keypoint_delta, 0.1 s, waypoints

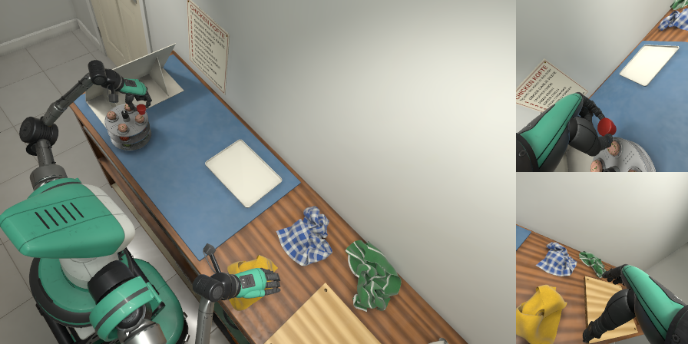R 133 1050 246, 23 97 6, 93 -24 28, 96, tips 15 -12 123, 21 106 124, 4 106 125, -13 107 122, -28 104 102. L -311 1066 895, 2 100 0, -89 2 -45, 17, tips 15 -25 124, 16 -68 125, 6 -45 63, -10 -43 56, -22 -42 51. Base. Camera 1354, 11 85 51, 99 -13 0

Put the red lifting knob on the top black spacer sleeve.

R500500500500499500500499501t500500500 L406527560515500501483501497t501486496i502513496m500500500r500501500l500500500 B500500500
